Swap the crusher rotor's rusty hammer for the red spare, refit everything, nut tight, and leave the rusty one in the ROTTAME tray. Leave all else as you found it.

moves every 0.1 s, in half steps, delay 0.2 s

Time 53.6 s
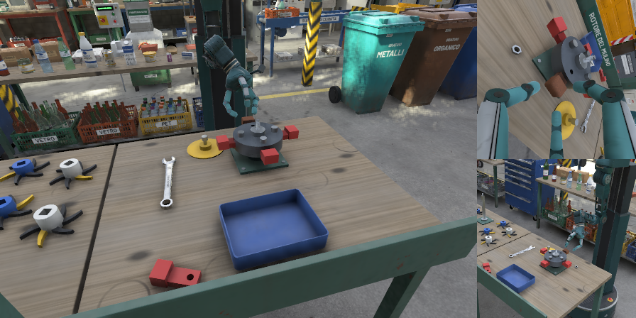C534 R506593462518562423423461450062t500461652i534520653m466520653e476572559

R500504500
hold
hold
hold
R501504490
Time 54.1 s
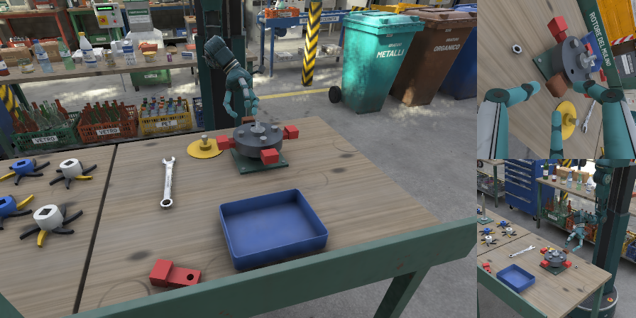C534 R506594462518562423423461450062t500461652i534520653m466520653e476572559

R504508478
R508510465
R511514459
R509514461
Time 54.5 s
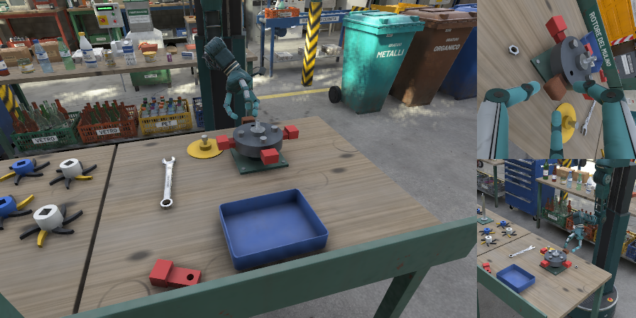C534 R506595458518562423423461450062t500460652i534520653m466520653e476573557

R508512467
R506508478
R503504486
R502502494
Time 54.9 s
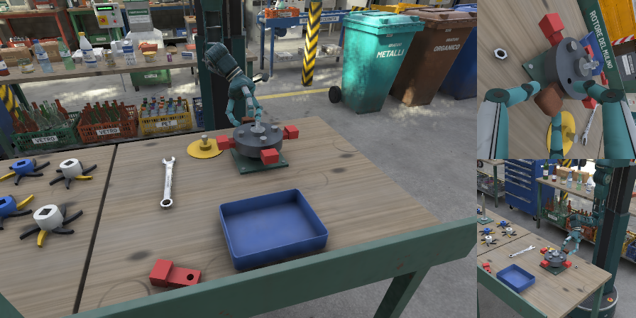C534 R508598450518562423423461450062t500461652i534520653m466520653e476573550

R500502498
hold
hold
Rt500502500i497499500m503499500
Rt500508500i493496500m507496500
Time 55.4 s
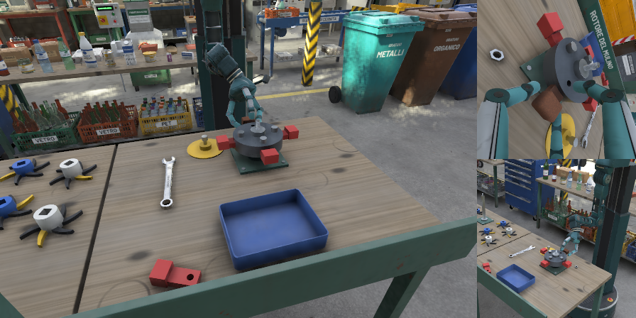C534 R508598449518562423423461450062t500461652i534520653m466520653e477573548

Rt500511500i489494500m511494500
Rt500511500i489494500m511494500
Rt500511500i489494500m511494500
Rt500501500i495497500m502499499
Rt500511495i489494494m516491492
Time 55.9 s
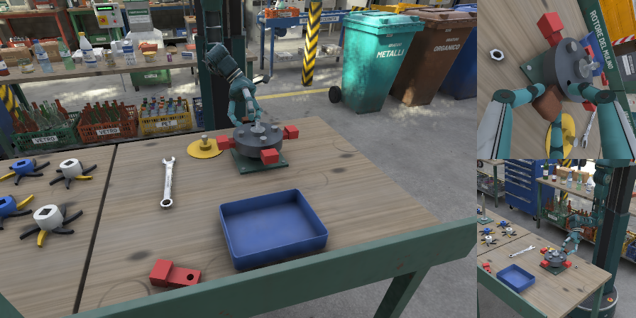C534 R508598449518562423423461450043t500469653i525514653m473515653e477573548

Rt500522489i478487485m529483483
Rt500530484i472484478m537479475
Rt500529485i482489486m536479476
Rt500526487i487493491m533481479
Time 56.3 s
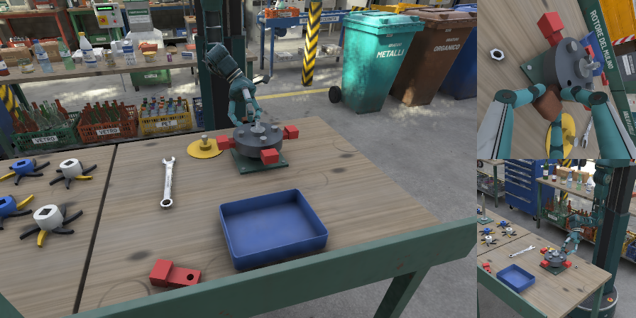C534 R508598449518562424423461450030t500471652i510506647m475515653e477573548

Rt500520492i494497497m527484486
Rm526484486
Rt500520491m526484485
Ri493496496m526484485
hold
R500496500t500521491m526483485
Rm526483485
Rm526483485
Rm526483485
Ri494496496m526483485
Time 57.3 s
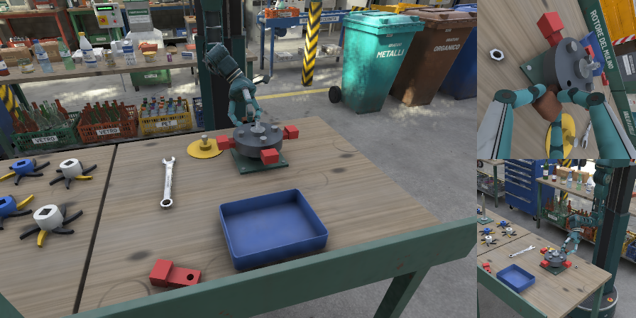C534 R508598449518562424423461450029t500471652i509505646m475514652e477574548

R498498506m526483485
R497498514m526483485
R494498526m526482485
R491498541m526482485
R487498551m525482485
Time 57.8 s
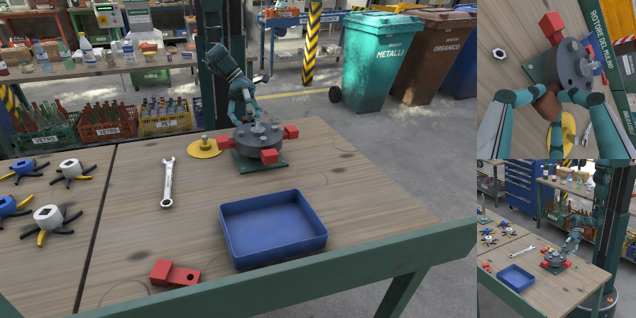C534 R508598451518562423423461450029t500471652i509505646m475514652e476573549

R486498555m525482485
R489482547500506500500m525482485
R496456526500516500500i494497497m525482485
R504440496502526500500t500522490i493496496m527481484
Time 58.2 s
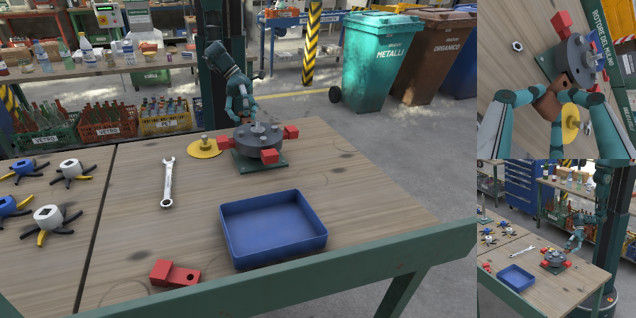C534 R505598462518562424423461450029t500471652i509505646m475514652e476572559

R514436467502532500500t500524489i491495494m528480482
R520438442502536500500t500526487i488493492m531478479
R523444432502536498500t500529486i485491490m534476476
R523452428502536498500i486492491m534476476
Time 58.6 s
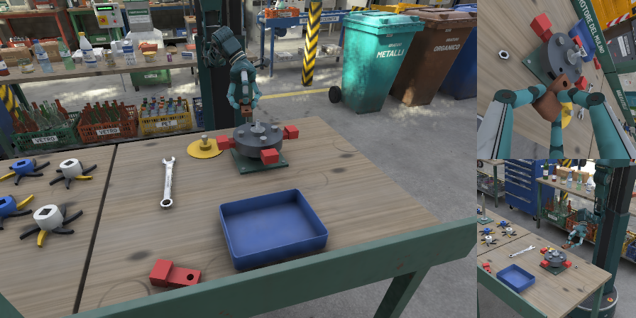C534 R506586459502563422414461466028t500471652i509505646m475514652e474573557

R523458430502536498500m534476476
R518466443500532498500m534476476
R512478463500524500500t499529485m534475475
R505488484500514500500i487493491m534475475
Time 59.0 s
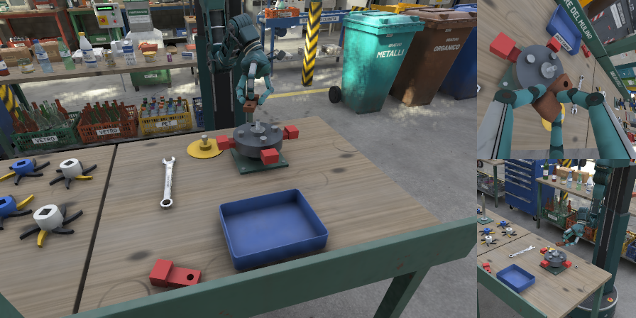C534 R511576443482564425408463490028t500471652i508505646m475514652e482573534

R502494496i488493492m534475476
Rm534475475
Rm534475475
Rm534475475
